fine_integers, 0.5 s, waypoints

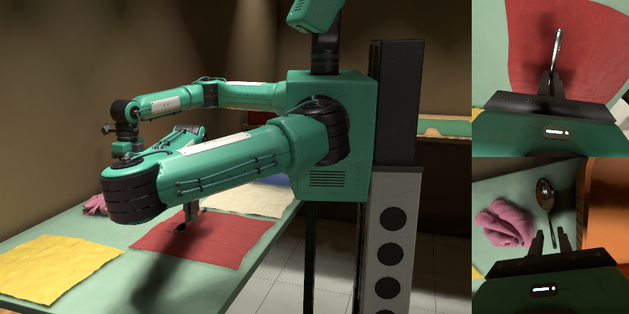R 627 -120 64, 0 1 -100, -26 -97 -1, 29. L 388 102 33, 1 0 -100, -96 28 -1, 7. Base. Camera 139 1194 489, 12 -96 -26, -99 -12 -1
62701,-11985,6373,-31092,4088,0,2900,38797,10151,3332,-18832,25088,-119,710,0,0,0

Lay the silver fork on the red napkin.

62817,-11848,4937,-31068,4073,-45,2900,38247,10582,2538,-18814,25103,9,491,2,2,1
